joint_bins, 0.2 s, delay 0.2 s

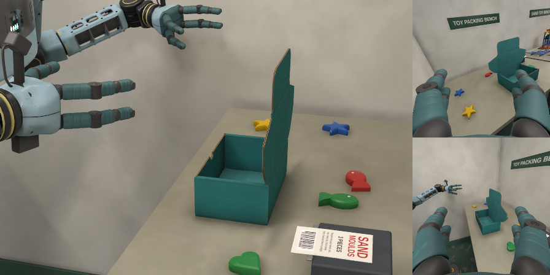R joints -23 13 59 132 -58 96 -143, 299 -299 1096, 52 85 -7, 85 -52 -3, 112, tips 19 -66 131, 19 66 131, -19 66 131, -19 -66 131. L joints -25 24 44 116 113 -67 12, 420 363 1035, 77 -63 -7, -63 -75 -20, 112, tips 19 66 131, 19 -66 131, -19 -66 131, -19 66 131. Torso joints 711. Base. Camera 485 -1071 1346, -3 92 -38, 100 3 -1

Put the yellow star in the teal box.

128 128 127 128 127 127 128 255 128 128 128 128 128 128 128 128 128 128 128 128 129 129 127 127 128 128 128 255 128 128 128 128 128 128 128 128 128 128 128 128 128 131 130 124
